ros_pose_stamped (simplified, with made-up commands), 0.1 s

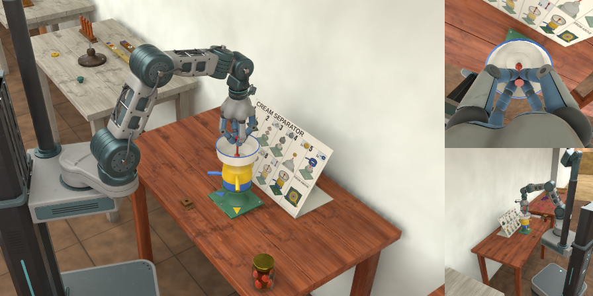R 555 5 259, 0 -2 -100, 2 -100 2, 11, tips 0 -13 157, 14 0 157, 0 16 157, -15 0 157. Base. Camera 197 -1358 1216, 18 80 -58, 98 -22 0
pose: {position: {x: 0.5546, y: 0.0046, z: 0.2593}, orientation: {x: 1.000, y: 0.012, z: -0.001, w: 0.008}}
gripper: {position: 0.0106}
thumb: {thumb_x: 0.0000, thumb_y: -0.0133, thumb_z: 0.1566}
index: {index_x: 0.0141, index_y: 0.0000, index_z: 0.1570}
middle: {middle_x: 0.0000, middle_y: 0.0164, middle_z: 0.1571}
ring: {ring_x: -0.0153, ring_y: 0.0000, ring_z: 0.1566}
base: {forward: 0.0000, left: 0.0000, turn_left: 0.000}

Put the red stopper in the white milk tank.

pose: {position: {x: 0.5546, y: 0.0046, z: 0.2494}, orientation: {x: 1.000, y: 0.012, z: -0.002, w: 0.008}}
gripper: {position: 0.0000}
thumb: {thumb_x: 0.0000, thumb_y: 0.0037, thumb_z: 0.1467}
index: {index_x: -0.0149, index_y: 0.0000, index_z: 0.1380}
middle: {middle_x: -0.0010, middle_y: -0.0135, middle_z: 0.1372}
ring: {ring_x: 0.0136, ring_y: 0.0000, ring_z: 0.1376}
